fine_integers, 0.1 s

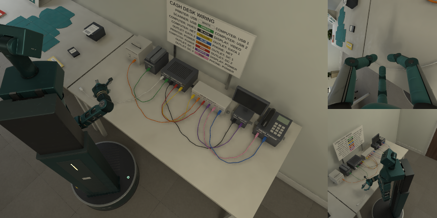R 322 -139 108, 71 20 -67, -64 -18 -74, 29, tips 0 -23 153, 20 11 153, -20 11 153. Base. Camera -638 -437 1292, 53 -6 -85, -15 -99 -3
32189,-13950,10788,-19136,14452,-6436,2904,0,-2293,15255,1959,1131,15255,-1983,1145,15281,0,0,0

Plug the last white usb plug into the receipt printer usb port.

32150,-13952,10806,-19131,14446,-6442,2932,0,-2316,15264,1974,1124,15251,-1995,1178,15291,-2,-2,1166
